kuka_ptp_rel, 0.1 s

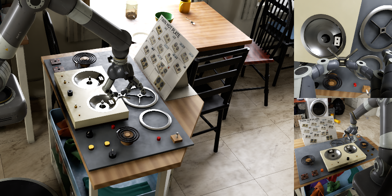R joints 24 24 16 108 -23 57 -22, 569 -98 991, 2 -1 -100, 100 5 2, 14, tips 0 -22 158, 30 107 170, 0 16 161, -30 107 170. Torso joints 765. Base. Camera -41 -1405 2050, 40 70 -59, 89 -45 8

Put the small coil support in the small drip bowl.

PTP_REL {A1 -0.98, A2 -1.84, A3 -0.13, A4 3.07, A5 0.66, A6 -1.37, A7 3.26}
GRIP(0.0)
